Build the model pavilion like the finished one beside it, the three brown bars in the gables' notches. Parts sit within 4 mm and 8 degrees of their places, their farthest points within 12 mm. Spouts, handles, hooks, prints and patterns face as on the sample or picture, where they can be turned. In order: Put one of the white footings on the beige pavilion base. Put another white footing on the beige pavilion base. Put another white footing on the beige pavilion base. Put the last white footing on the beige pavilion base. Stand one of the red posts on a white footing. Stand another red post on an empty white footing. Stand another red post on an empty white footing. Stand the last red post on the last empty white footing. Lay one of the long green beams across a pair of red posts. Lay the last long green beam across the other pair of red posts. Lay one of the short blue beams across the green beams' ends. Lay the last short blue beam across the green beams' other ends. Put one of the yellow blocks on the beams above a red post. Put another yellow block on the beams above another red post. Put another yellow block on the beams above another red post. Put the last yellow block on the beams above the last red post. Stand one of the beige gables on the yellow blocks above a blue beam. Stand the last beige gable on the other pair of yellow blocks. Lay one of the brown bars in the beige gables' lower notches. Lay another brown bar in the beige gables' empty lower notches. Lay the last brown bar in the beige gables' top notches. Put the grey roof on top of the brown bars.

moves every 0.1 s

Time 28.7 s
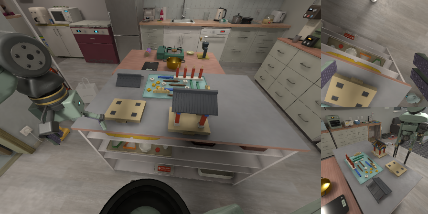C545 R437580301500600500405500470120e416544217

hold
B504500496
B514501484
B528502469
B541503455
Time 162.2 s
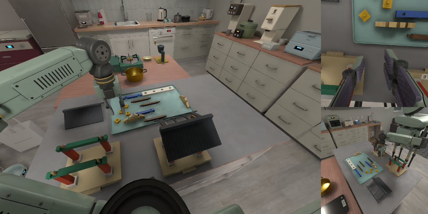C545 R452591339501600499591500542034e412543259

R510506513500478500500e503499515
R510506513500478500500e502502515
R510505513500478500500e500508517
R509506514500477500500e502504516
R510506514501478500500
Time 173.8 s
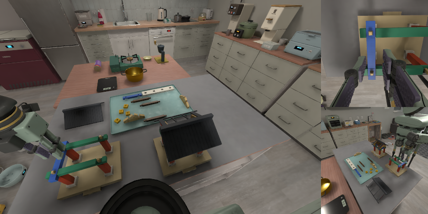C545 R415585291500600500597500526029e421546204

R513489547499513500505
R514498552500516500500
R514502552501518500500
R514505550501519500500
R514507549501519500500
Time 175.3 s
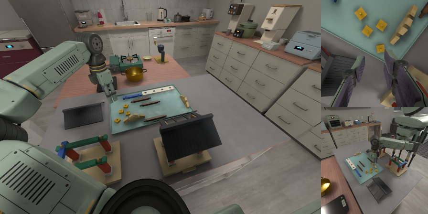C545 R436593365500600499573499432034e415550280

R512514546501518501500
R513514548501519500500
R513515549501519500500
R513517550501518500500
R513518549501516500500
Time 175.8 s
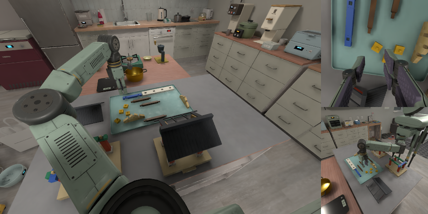C545 R443601391500600499546499411034e428556304

R512518546501513501500
R509518538501508501500
R508520531501505501500
R504521520
R501518510
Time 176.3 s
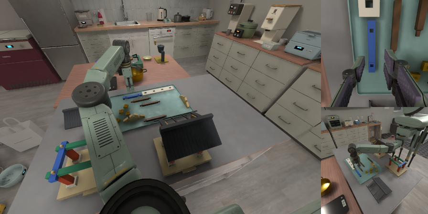C545 R449611409499600498532499405034e445562321

R499511503
R499504501501500500500
R499500500
hold
hold
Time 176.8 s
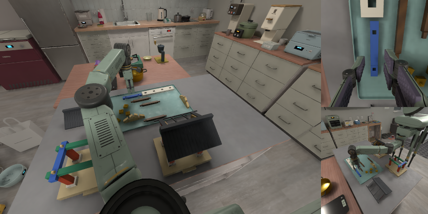C545 R448614410499600499532500405034e445564321

hold
R500508500
R500518500
R500524500
R500524500
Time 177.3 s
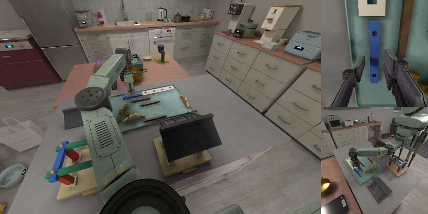C545 R448621410499600499533500405034e444567321

R500520500
R500515500501500499475
R500508500
R500503500500500500500
hold
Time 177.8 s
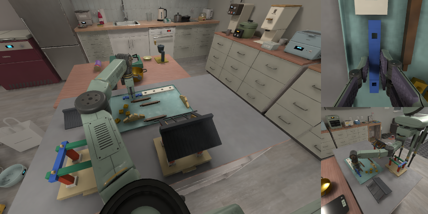C545 R448627410500600500532500405018e442570320

hold
hold
R500490500
R500478498
R500469490500498500500
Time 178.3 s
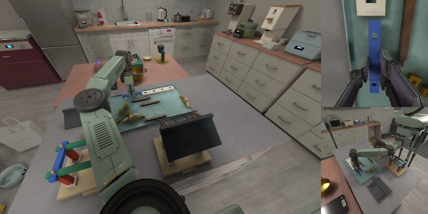C545 R448621410500600500533500406017e443568320

R499465479500496500500
R498467467500492500500
R498470459499487499500
R499474455499484499500
R498477453499482499500
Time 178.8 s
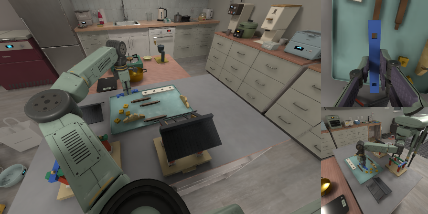C545 R448605390499600501552501415017e428558305

R498481455499482499500
R499483458499482499500
R499485460499481500500
R498486461499481500500
R499487462499482499500
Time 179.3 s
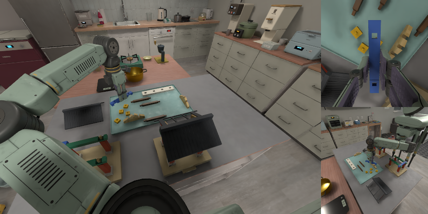C545 R447596367499600501578501437017e417551285

R499487462499482499500
R499488462499482499500
R498488462499481499500
R498489463499481499500
R499489463499481500500
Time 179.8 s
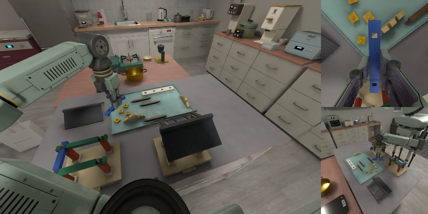C545 R446590347500600500595500467017e413544266

R499490462499482500500
R499490461500482499500
R498490460500482499500
R498490460499482499500e501496462
R499491458499481499500e497509465
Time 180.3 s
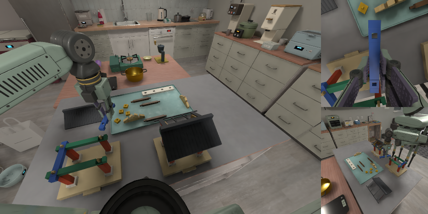C545 R445584325500600500600500501017e412540245

R498492455499481500500e498511461
R498494453499483500500
R498496453499485499500
R498503459499489499500e510502455
R499511469499494499500e510502464
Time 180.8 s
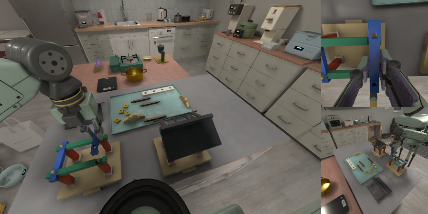C545 R444584302500600500596500527017e415544221

R500516482
R500516492500499500500
R499510498
hold
hold
hold
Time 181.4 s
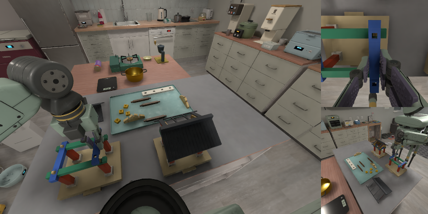C545 R444589298500600500596500529017e416546214

R500501500
R500503500
R501505499
R501506499
R500506500
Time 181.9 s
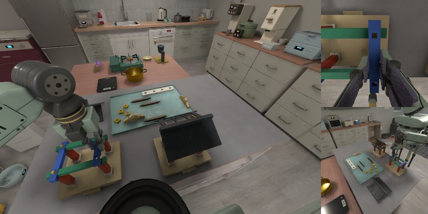C545 R444592298500600500596500529017e416547214

R500505500
R500505500
R500505500
R500505500
R500505500
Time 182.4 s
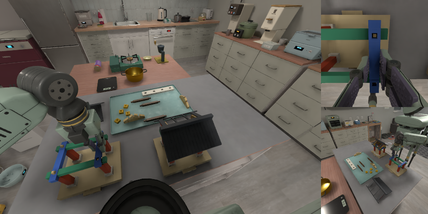C545 R444594298500600500596500529017e415548214

R500506500
R500506500
R500506500
R500506500
R500507500
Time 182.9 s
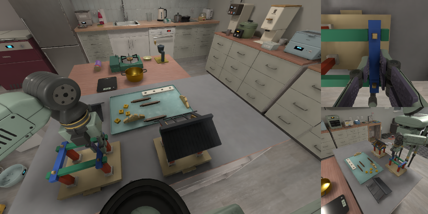C545 R444597298500600500596500529017e415549214

R500506499
R500506499
R499509499
R499511500
R500500500
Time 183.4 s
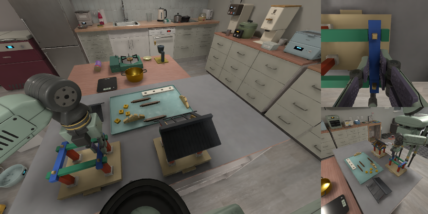C545 R444598298500600500596500529017e415550214

R500500500
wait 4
R500503500
R500505500
hold
hold
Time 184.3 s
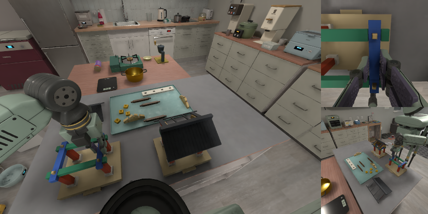C545 R444598298500600500596500529017e415550214

R500503500499500499510
R500500500499500499512
hold
hold
R500499500
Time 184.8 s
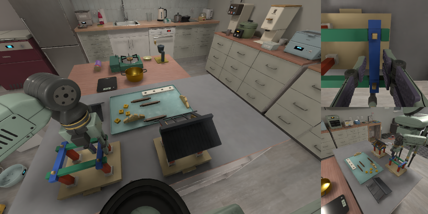C545 R444598298501600499596500529029e415550214

R499497500
R499488500
R499478502500499500500
R496472511500497501500
R493472522500494500500
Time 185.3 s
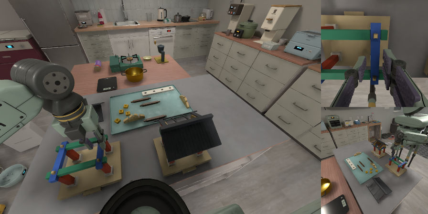C545 R443589300500600499595500531029e416545216

R489485534500489500500e493490533
R487499542500484500509e488500541
R489509544500482500500e492498540
R491514542500481500500e497493536
R493516541501481501500e494503536
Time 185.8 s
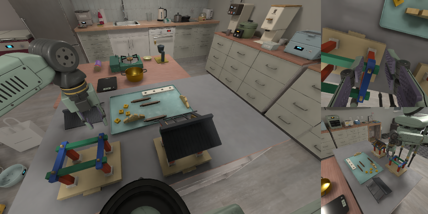C545 R438588321501600498583500556038e412541236

R494517539501481501500e492512537
R496520540501481500500e495510537
R498522542501481500500e499505537
R499525543501483501500
R500528542501485501500
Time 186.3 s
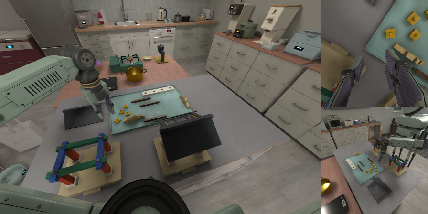C545 R436599343501600499559500581038e411545257

R501529535501489500500
R502528525501494500500
R501524514
R501520506501499501500
R500512502
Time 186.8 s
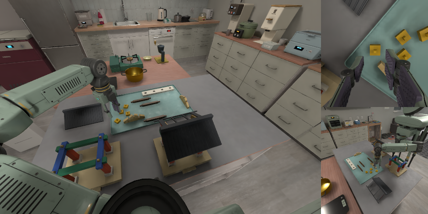C545 R436612355501600499549500587038e411550268

hold
hold
hold
R500509500
R500518500
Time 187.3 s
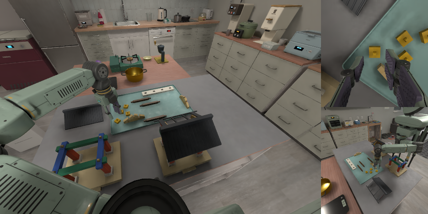C545 R436616355501600500549500587038e411551268

R501525500
R501525500
R500521500
R500516500500500500479
R500509500
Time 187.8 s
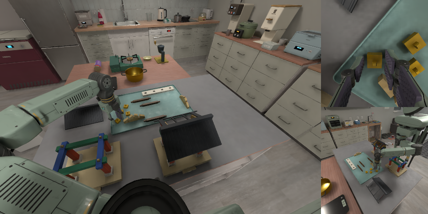C545 R436627355501600500549500587037e409556269

R500504500
hold
hold
R500490499
R499479498
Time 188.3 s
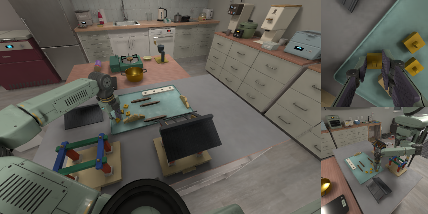C545 R436625355501600500549500587026e409556269

R498469495500501500500
R497463490
R495459481500503500500
R493460473499506500500
R491463466499509499500e499490466
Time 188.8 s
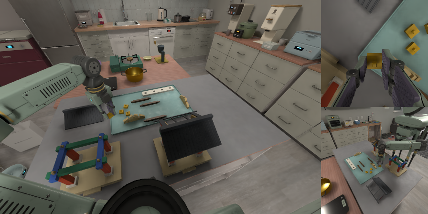C545 R434604345500600500555500584025e410547260

R490468461499511499500e498495462
R489473458499513500500
R488476456499514500500
R488480454499516500500
R488483453499516500500
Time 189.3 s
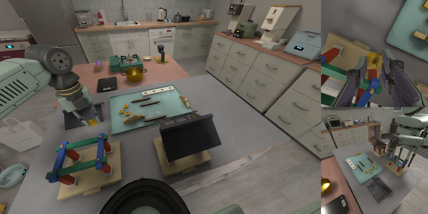C545 R428591322500600500575500566025e410545237

R487485452499517500500
R487488451499517499500
R487490450499517499500e512507453
R487492451499516500500e519499452
R487494453499515500500e525493452
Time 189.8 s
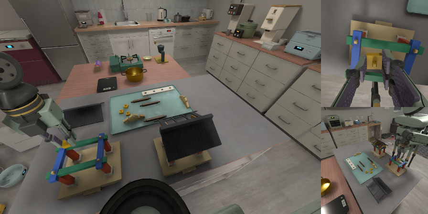C545 R421584295500600500591500540025e416549211

R488496455499513500500e524498457
R490500462499509500500e524497464
R491505469500506500500e522499470
R495510479
R497512488500501500500
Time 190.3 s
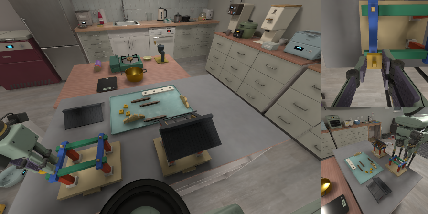C545 R417587278500600500596500529025e428549193

R498509495
hold
hold
hold
R500501500
R501503501
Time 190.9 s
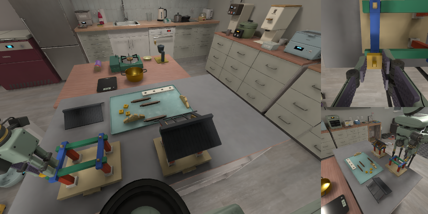C545 R416588278500600499596500528025e428550191

R501505501
R500506500
R500505500
R500504500
R500505500
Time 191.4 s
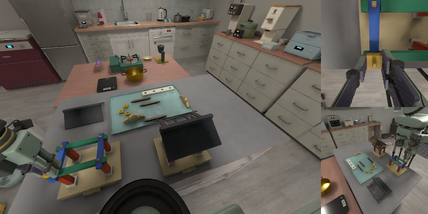C545 R416591278500600499596500528025e428551191

R500505500
R500505501
R500506501
R500507500
R500507500
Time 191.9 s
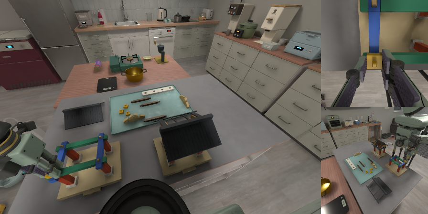C545 R416593278500600499596500528025e427553191

R500507500
R500509501
R500511501
R499501500
hold
R500501500
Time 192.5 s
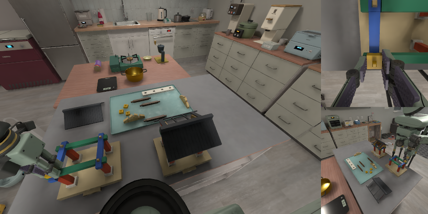C545 R416593278500600499596500528025e427553191

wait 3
R500503501
R500505501
R500506500
hold
hold
R500503500500500499510
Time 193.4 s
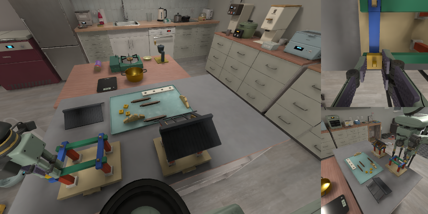C545 R416594278500600500596500529025e427553191

R500500500500500499512
R500499500500500500500
hold
hold
R500498501
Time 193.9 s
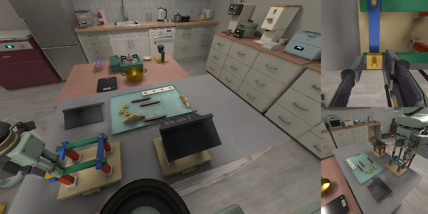C545 R416593278500600499596500528038e427553191

R500489501
R500479501
R502472507
R506468516
R511479530e486484530
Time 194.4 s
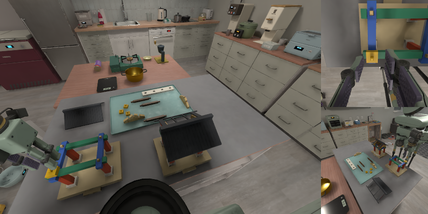C545 R417583280500600500596500529038e427546196

R515492542500500500505e480488539
R517503549e477493545
R517508549500500500500e478498548
R517511549e479502549
R517513549
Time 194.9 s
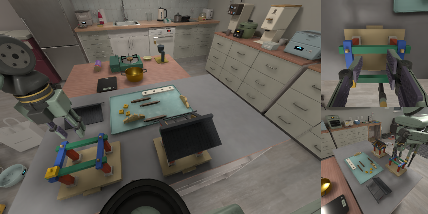C545 R426582306500600499596500528043e415542220

R517515549
R517516547
R517516547
R517517547e496504548
R516518547501501500500e493519551
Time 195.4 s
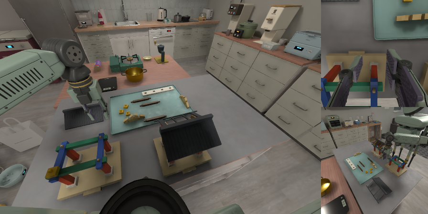C545 R436590333500600498596500529043e412541247

R516520547e495522551
R516521546
R516521545
R516522545
R514523542
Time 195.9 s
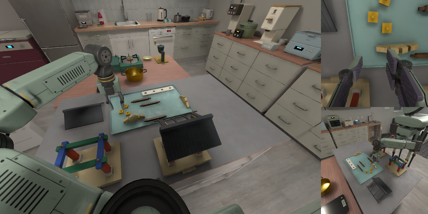C545 R445601358500600498596500528043e413549274

R511522533
R508522524
R504521515
R502518507
R500510502
